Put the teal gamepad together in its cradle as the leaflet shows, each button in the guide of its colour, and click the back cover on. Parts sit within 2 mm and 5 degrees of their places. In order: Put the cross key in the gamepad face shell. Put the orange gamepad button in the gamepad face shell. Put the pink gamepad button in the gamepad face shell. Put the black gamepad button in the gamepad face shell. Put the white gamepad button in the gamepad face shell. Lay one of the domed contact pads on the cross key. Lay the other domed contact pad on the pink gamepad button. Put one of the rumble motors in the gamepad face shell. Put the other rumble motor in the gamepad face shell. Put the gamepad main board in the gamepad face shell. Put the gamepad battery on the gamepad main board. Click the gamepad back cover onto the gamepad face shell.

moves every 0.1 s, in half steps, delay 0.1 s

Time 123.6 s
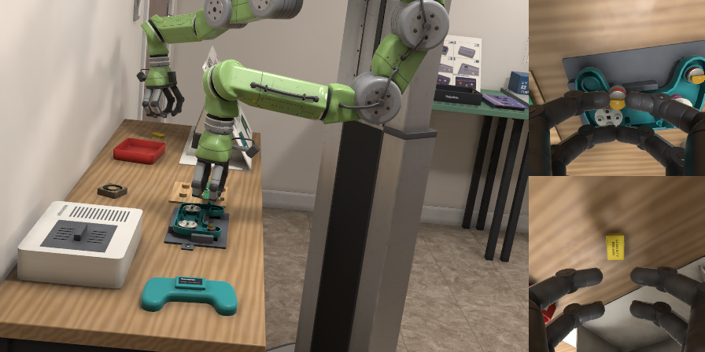C517 R437631778517598489555500583024t518480631i518520630m482520630r482480631e478545734 L481634619493600500493499400012t518514630i518486630m482494630r482506630e563571623

L502520520
L502512510502496501500
L503506503502498501500
L503502500
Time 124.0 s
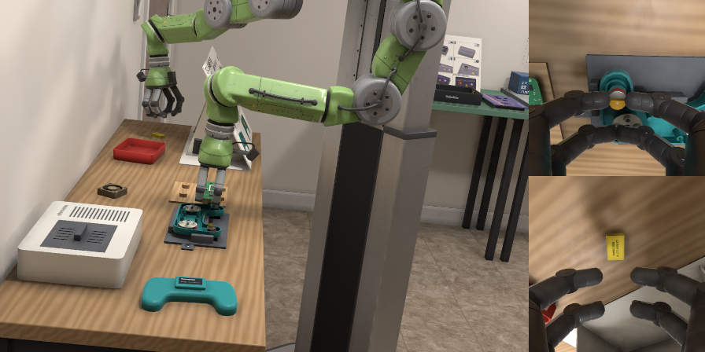C517 R437631778517598489555500583024t518480631i518520630m482520630r482480631e478545734 L481638623493600499502499400012t518514630i518486630m482494630r482506630e563572623

hold
hold
L503500500500500503500t500497499i500505497m500505498r500495498
L503502500500500506500
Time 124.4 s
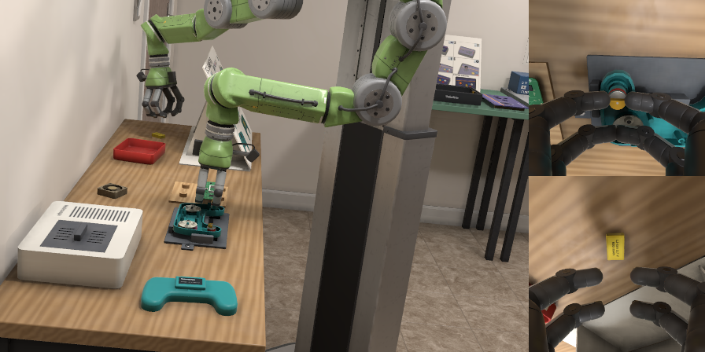C517 R437631778517598489555500583024t518480631i518520630m482520630r482480631e478545734 L481638623492600500502500400012t518514630i518486630m482494630r482506630e563572623

hold
L504502498
L503502500
L503502500
